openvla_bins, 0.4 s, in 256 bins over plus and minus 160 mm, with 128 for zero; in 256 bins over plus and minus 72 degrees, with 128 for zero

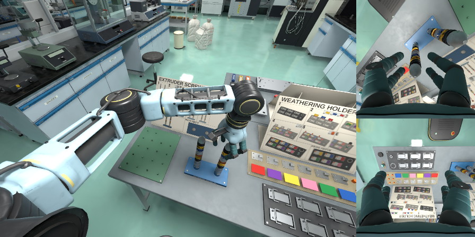R 501 124 232, 0 70 72, -95 -23 22, 112, tips 19 -66 131, 19 66 131, -19 66 131, -19 -66 131. L 167 103 516, 0 70 72, -46 -64 62, 46, tips 19 31 131, 19 -31 131, -19 -31 131, -19 31 131. Base. Head 19 46. Camera 686, 0 -70 -72

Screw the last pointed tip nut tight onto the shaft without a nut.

128 128 128 128 128 128 255 128 128 128 128 128 128 128 128 128 128 128 128 139 133 124 128 65 64 103 128 128 128 128 128 128 128 129 128 128 128 128 128 128 128 128 128
